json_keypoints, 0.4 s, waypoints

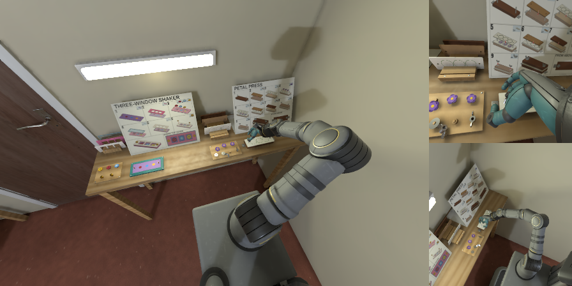R 477 -185 914, 9 58 -81, 85 -47 -24, 24, tips 13 14 90, 13 64 91, 5 37 63. Base. Camera 12 138 1543, 59 -16 -79, -26 -96 0
{"arm": {"points": [466.1, -254.9, 1010.6, 457.8, -174.8, 919.0, 495.3, -195.2, 908.3], "thumb": [13.2, 13.9, 90.4], "index": [13.4, 64.3, 91.3], "middle": [5.3, 36.7, 62.5]}, "base": [0.0, 0.0, 0.000]}

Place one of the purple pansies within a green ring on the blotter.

{"arm": {"points": [486.2, -207.9, 1026.3, 464.3, -161.8, 915.5, 507.6, -167.3, 913.3], "thumb": [13.9, 14.2, 90.5], "index": [13.4, 64.3, 92.0], "middle": [5.3, 36.7, 62.6]}, "base": [0.0, -0.1, 0.000]}
